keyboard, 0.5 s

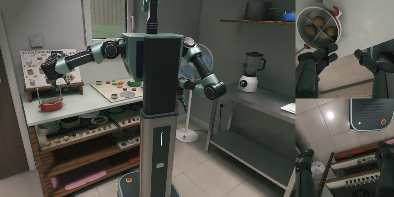R 244 671 1382, 0 100 0, -95 0 -32, 126, tips 0 -75 146, 12 74 147, -12 74 147. L -604 504 1367, -2 100 -1, 99 2 11, 34, tips 0 29 146, 12 -22 146, -12 -23 146. Base. Camera 1465, 1 38 93, 100 -3 0

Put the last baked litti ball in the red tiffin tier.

L> d15 f2 w34 e48 j5 x1
